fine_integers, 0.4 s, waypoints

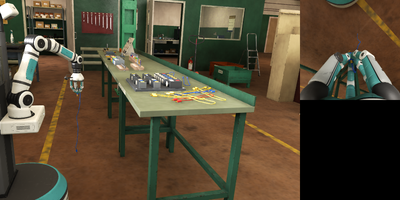R 387 414 765, 0 0 -100, 30 95 0, 10, tips 0 -7 147, 11 -1 145, 6 15 150, -7 15 150, -11 -2 147. Base. Camera 419 -1627 1259, 26 93 -26, 97 -26 4
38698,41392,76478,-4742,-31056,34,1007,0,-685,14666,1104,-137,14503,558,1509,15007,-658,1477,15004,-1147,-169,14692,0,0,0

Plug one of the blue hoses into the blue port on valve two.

38675,41381,83910,-4743,-31056,30,0,0,1160,13387,719,-262,14355,-276,63,14164,310,109,14157,-701,-343,14524,-4,-2,0
